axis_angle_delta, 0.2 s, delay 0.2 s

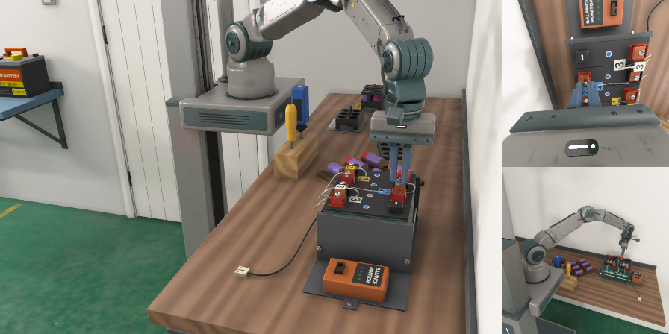R 547 -470 172, 0 -1 -100, -100 -1 0, 9. Base. Camera 616 -1373 583, -35 85 -40, 93 36 -6

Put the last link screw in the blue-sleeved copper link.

position: 0.0 0.0 -0.3; rotation: -0.56 -0.62 -0.55 0.1; gripper: 0.0
